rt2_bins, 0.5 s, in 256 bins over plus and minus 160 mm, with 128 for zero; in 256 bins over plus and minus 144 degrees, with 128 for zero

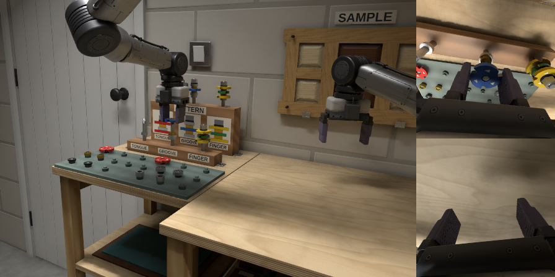R 251 -99 129, 0 0 -100, 0 -100 0, 94. L 434 385 127, 0 0 -100, -40 -92 0, 47. Base. Camera -631 189 325, 97 7 -24, 8 -100 3

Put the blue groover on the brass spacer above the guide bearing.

0 128 128 128 128 128 128 0 128 128 103 128 128 128 154 128 128 128
